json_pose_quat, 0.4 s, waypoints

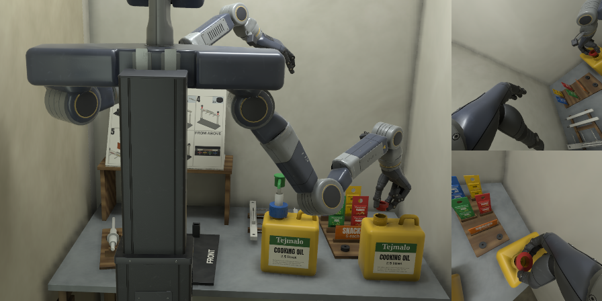R 330 -635 229, -2 31 -95, 46 -84 -28, 30, tips 14 24 125, 24 70 126, 6 68 125, -10 41 59, -21 41 53. L 560 -319 582, 36 -10 -93, -14 98 -16, 96, tips 15 12 123, 21 -106 124, 4 -106 125, -13 -107 122, -28 -104 102. Base. Camera -1290 -114 859, 96 -3 -28, -2 -100 2
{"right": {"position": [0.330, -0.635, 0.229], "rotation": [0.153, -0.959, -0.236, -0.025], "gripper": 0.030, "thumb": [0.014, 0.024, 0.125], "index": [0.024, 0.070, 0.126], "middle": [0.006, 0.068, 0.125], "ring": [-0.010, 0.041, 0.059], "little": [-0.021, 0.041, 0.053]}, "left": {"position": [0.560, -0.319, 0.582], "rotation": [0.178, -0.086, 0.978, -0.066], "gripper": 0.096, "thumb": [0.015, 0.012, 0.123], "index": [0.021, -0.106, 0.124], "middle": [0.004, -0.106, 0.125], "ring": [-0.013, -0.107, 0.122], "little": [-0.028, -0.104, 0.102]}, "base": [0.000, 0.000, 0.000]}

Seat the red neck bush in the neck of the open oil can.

{"right": {"position": [0.331, -0.635, 0.206], "rotation": [0.124, -0.964, -0.235, -0.006], "gripper": 0.014, "thumb": [0.016, 0.030, 0.124], "index": [0.024, 0.067, 0.124], "middle": [0.006, 0.067, 0.124], "ring": [-0.011, 0.042, 0.059], "little": [-0.021, 0.040, 0.054]}}
